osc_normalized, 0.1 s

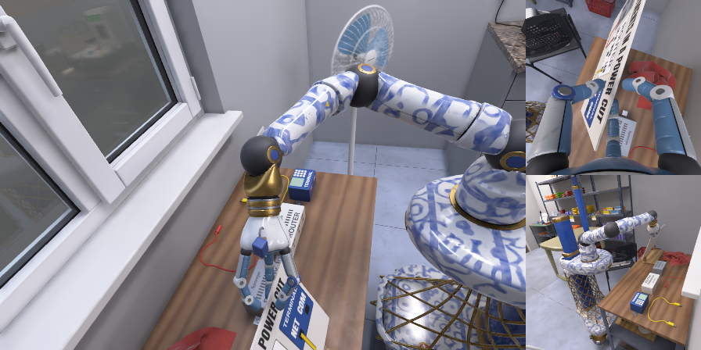R 474 398 286, -16 64 -75, 96 -8 -27, 30, tips 0 -23 147, 20 12 147, -20 11 146. Base. Camera 331 585 771, 36 -67 -65, -93 -34 -16

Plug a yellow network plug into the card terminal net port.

[0.028, -0.077, 0.061, -0.008, -0.014, -0.022, 0.58, 0.000, 0.000, 0.000, 0.000, 0.000, 0.000, 0.000, 0.000, 0.000, 0.000, 0.000, 0.000]
